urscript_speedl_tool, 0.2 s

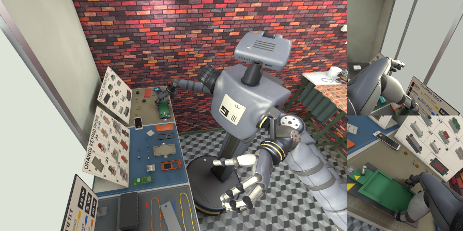R -77 927 1013, -1 100 -3, -99 -2 -17, 68, tips 14 4 124, 23 87 125, 6 87 125, -10 43 56, -22 42 51. L 123 396 166, -92 38 -7, 7 35 93, 96, tips 15 12 123, 21 -106 124, 4 -106 125, -13 -107 122, -28 -104 102. Base. Camera 1805, 1 72 69, 100 -1 0

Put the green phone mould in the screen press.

speedl(in_tool([0.000, 0.000, 0.003, 0.00, 0.00, 0.00]), a=5) # right
rq_move(111) # right
set_thumb([-0.006, -0.122, 0.017]) # right
set_index([0.004, 0.059, 0.003]) # right
set_middle([0.001, 0.056, 0.010]) # right
set_ring([0.000, 0.000, 0.000]) # right
set_little([0.000, 0.000, 0.000]) # right
speedl(in_tool([0.000, 0.000, 0.000, 0.00, 0.00, 0.00]), a=5) # left
rq_move(0) # left
set_thumb([0.000, 0.000, 0.000]) # left
set_index([0.000, 0.000, 0.000]) # left
set_middle([0.000, 0.000, 0.000]) # left
set_ring([0.000, 0.000, 0.000]) # left
set_little([0.000, 0.000, 0.000]) # left
set_base([0.000, 0.000, 0.00])
